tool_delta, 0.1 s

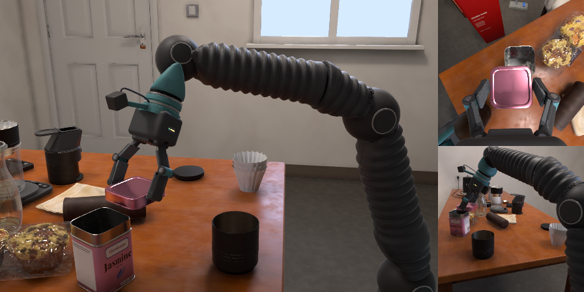R -140 277 626, -30 86 -42, -80 0 59, 81. Camera 430, 0 31 95, 100 0 0

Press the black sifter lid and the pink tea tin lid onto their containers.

R527513520500500500487
